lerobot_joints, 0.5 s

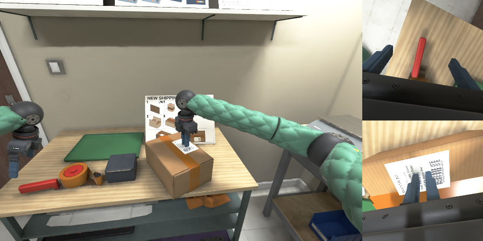R joints 82 26 -76 95 83 -100 -57, 802 -4 140, 0 0 -100, -82 -57 0, 13. L joints 100 79 -99 111 78 -107 -41, 636 610 151, -12 35 -93, 95 33 0, 110. Torso joints 602. Base. Camera 156 7 573, 90 1 -44, 2 -100 0
{"right_j1.pos": 81.8, "right_j2.pos": 26.1, "right_j3.pos": -76.4, "right_j4.pos": 94.9, "right_j5.pos": 83.0, "right_j6.pos": -100.3, "right_j7.pos": -57.2, "right_grip.pos": 12, "left_j1.pos": 100.1, "left_j2.pos": 79.0, "left_j3.pos": -99.0, "left_j4.pos": 111.3, "left_j5.pos": 77.6, "left_j6.pos": -106.7, "left_j7.pos": -41.0, "left_grip.pos": 100, "t1.pos": 602.3, "forward.pos": 0.0, "left.pos": 0.0, "turn_left.pos": 0.0}

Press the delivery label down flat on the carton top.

{"right_j1.pos": 80.6, "right_j2.pos": 28.7, "right_j3.pos": -76.1, "right_j4.pos": 99.4, "right_j5.pos": 82.9, "right_j6.pos": -100.3, "right_j7.pos": -55.5, "right_grip.pos": 12, "left_j1.pos": 100.0, "left_j2.pos": 79.0, "left_j3.pos": -99.1, "left_j4.pos": 111.2, "left_j5.pos": 77.6, "left_j6.pos": -106.6, "left_j7.pos": -41.0, "left_grip.pos": 100, "t1.pos": 602.6, "forward.pos": 0.0, "left.pos": 0.0, "turn_left.pos": 0.0}
